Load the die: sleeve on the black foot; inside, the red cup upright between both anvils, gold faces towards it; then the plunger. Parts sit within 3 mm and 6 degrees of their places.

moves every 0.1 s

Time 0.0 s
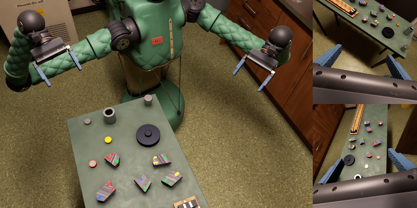C553 R421683419551559437421503439110e333755483 L592714440443562446429497570110e665774540

R500498502 L500499502
L500498502
R501499502 L501497501
L501496501
Re500500501 L500495502e498497498
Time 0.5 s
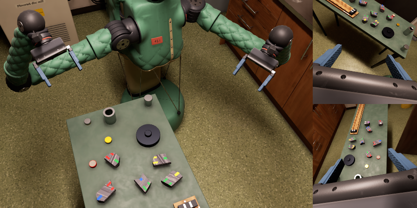C553 R422683419551559437421504439110e333755483 L592713439443562446429497570110e665774540

L500493502e498494498
R500498502e500499502 L500491502e498494499
L501491502e498494498
Re500499502 L501489501e498492498
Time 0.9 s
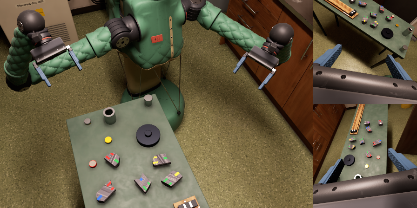C553 R421683419551559437421504439110e333755484 L591710440443562446429497570110e665771540

Re500500502 L501488501e499491498
Re500499503 L500486502e498489498
Re500500503 L500485502e498488498
Re500499504 L500484502e498487498
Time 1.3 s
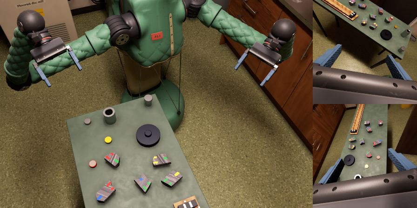C553 R421683419551559437421504439110e333755485 L592705440443562446429497570110e665765540

Re500500504 L500485502e499487498
Re500499505 L501482501e498485498
Re501499505 L501481501e498483498
R501499502e501499506 L500480502e498483498
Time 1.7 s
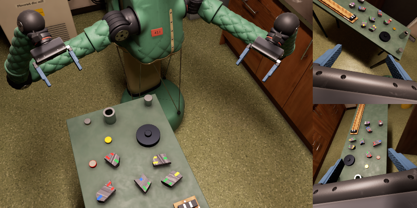C553 R422683419551559437421503439110e333755487 L592698439443562446429497570110e665758540

Re501499506 L500479502e498482498
Re501498507 L500478502e498481497
Re501498507 L501478502e498481498
Re502498508 L501478502e498480498
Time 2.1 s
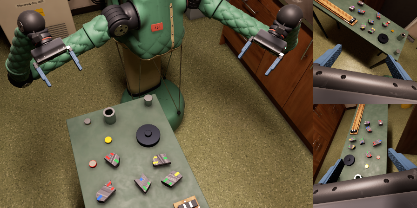C553 R422683419551559437421504439110e334754490 L592689440443562446429497570110e665750540

Re502498508 L501477501e498479498
Re502497509 L500476501e498478497
Re502497509 L500475502e498478497
Re502497509 L500475502e498478497
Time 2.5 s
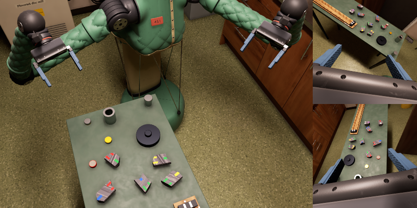C553 R422683419551559437421504439110e335754493 L592679439443562446429497570110e665740540

Re503497509 L500475502e498478497
Re503497510 L500474502e498478497
Re503496511 L501474502e498478497
Re503496511 L501475502e498478497
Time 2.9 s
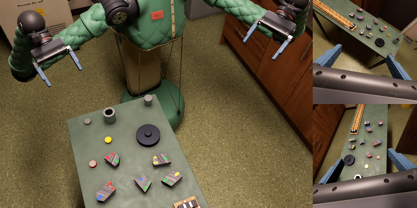C553 R422683419551559437421504439110e336753498 L592669440443562446429497570110e665730540

Re503495511 L500475502e498478497
Re503495511 L500476502e498478497
Re503495511 L500478502e498480498
Re504495511 L501479502e498481498
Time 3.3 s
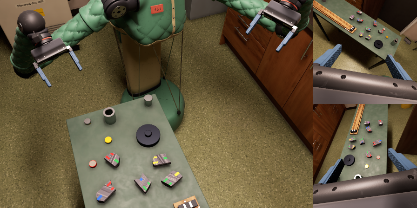C553 R422683419551559437421504439110e338752503 L591659440443562446429497570110e665720540

Re504494512 L501477502e498480497
Re504494512 L501476502e498479497
Re504494512 L500478502e498480497
Re504493512 L500479501e498481498
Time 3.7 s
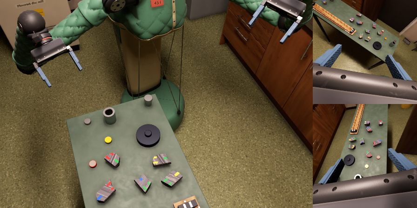C553 R422683419551559437421504439110e340750508 L592650440443562446429497570110e665711540

Re504493513 L500478501e498480498
Re504492513 L501478502e498481498
Re505492512 L501480503e498482498
Re505492512 L500480502e498482499
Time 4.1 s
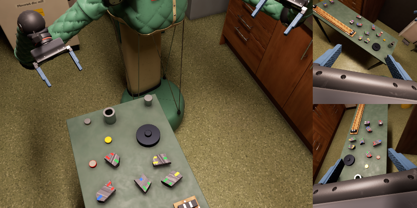C553 R422683419551559437421504439110e342748515 L592642440443562446429497570110e665703540

R500498502e505491512 L500481502e498483499
Re504491511 L501482502e498484498
R500498502e503492509 L501484502e498486498
Re503493507 L500484501e498487497
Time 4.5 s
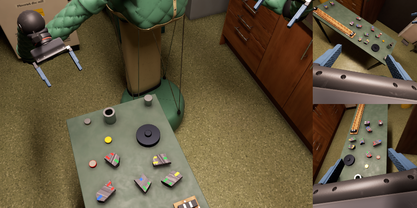C553 R421683419551559437421504439110e345745520 L592635440443562446429497570110e665695540

Re503493506 L500485501e498488497
Re502493505 L500487502e498489498
Re502493504 L501488502e498491498
Re502494503 L501489502e498492498
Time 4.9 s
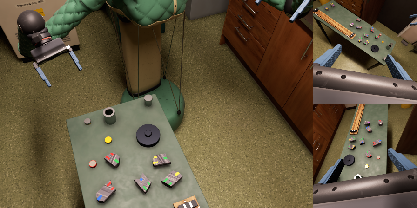C553 R421683419551559437421504439110e346743524 L591630439443562446429497570110e665690540

L501490502e498493497
Re501495501 L500492502e498495498
L500493502
R500497502 L500494502
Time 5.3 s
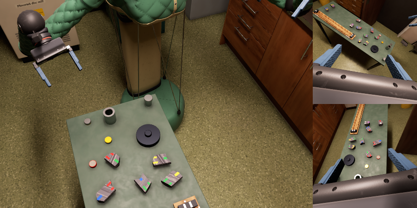C553 R421683419551559437421504439110e347742526 L591627439443562446429497570110e665687540

Re499496498 Le498499498
hold
L501498503
hold
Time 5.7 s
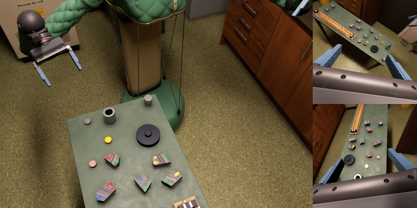C553 R421683419551559437421504439110e347742526 L591626439443562446429497570110e665687540

hold
hold
R501504496500500500466
R503511489500499501500
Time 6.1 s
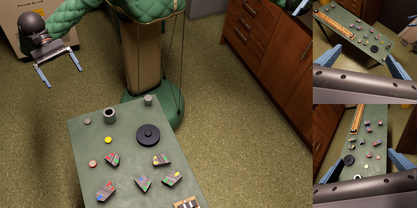C553 R422684418551559437421504439110e347742526 L592626440443562446429497570110e665687540

R505519483
R506527479501499502500
R508536478502498502500
R512543481502497502500
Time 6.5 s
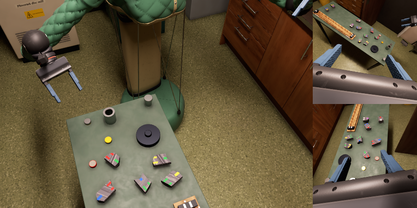C553 R425698408551562440422503437076e348743526 L592626439443562446429497570110e665687540

R515546494502497503500
R517545509502498503500
R519540525502497503500
R519533537502497503500
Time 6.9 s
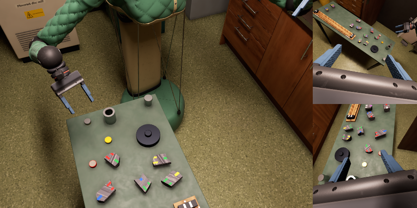C553 R432718413550566444425501434076e350748534 L592626439443562446429497570110e665687540

R518529543502497503500
R517528544503497503500
R517531541503497503500
R517536537503497503500
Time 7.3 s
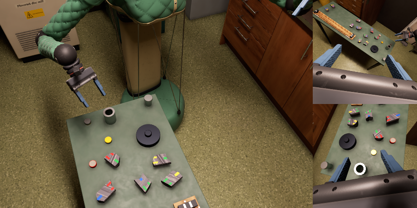C553 R440731431550570449428501431076e352752551 L592626440443562446429497570110e665687540

R516540529502497503500
R515542522502497503500
R512541514502498502500e505503516
R508535507501498501500e505502509
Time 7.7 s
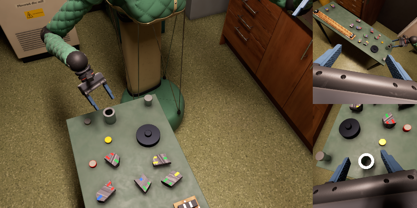C553 R445749438549573452430500428076e355754564 L592626440443562446429497570110e665687540

R505525502501499501500
R504515500
R502507500
hold
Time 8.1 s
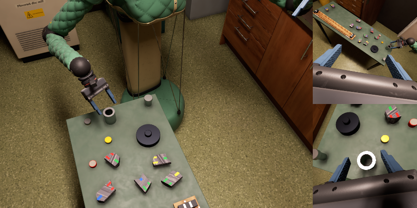C553 R446756438548574453431500428076e357755566 L591626439443562446429497570110e665687540

hold
hold
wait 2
R501496502
hold
